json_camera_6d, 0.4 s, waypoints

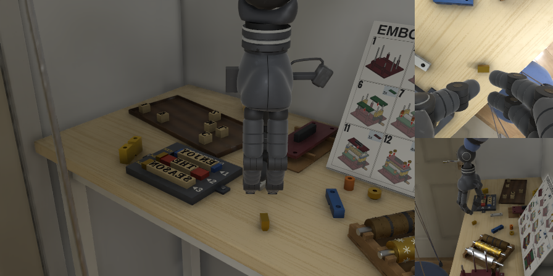R 75 50 671, 1 91 41, -3 41 -91, 10, tips 0 -17 176, 15 16 179, -15 16 178. Base. Camera 423, -2 -90 -43
{"arm": {"position": [0.075, 0.050, 0.671], "rotation": [0.999, 0.003, -0.036, -0.034, 0.406, -0.913], "gripper": 0.010, "thumb": [0.000, -0.017, 0.176], "index": [0.015, 0.016, 0.179], "middle": [-0.015, 0.016, 0.178]}, "base": [0.000, 0.000, 0.000]}

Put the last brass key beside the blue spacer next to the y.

{"arm": {"position": [0.075, 0.096, 0.693], "rotation": [0.988, 0.054, -0.142, -0.152, 0.406, -0.901], "gripper": 0.011, "thumb": [0.000, -0.017, 0.176], "index": [0.015, 0.016, 0.178], "middle": [-0.015, 0.016, 0.178]}, "base": [0.000, 0.000, 0.000]}
